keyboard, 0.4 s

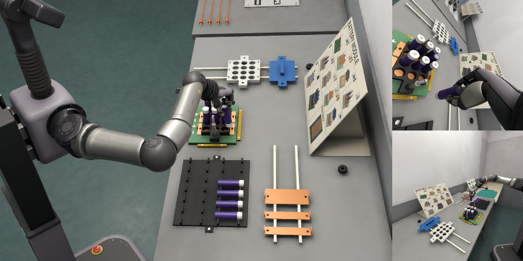R -9 1103 1311, 17 98 -7, 66 -6 75, 10, tips 12 24 104, 14 54 105, 5 38 53, -8 36 47. Base. Camera 1263, -6 67 74, 100 9 0

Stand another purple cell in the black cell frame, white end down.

> a7 r8 w45 i3 e10 j5 x10
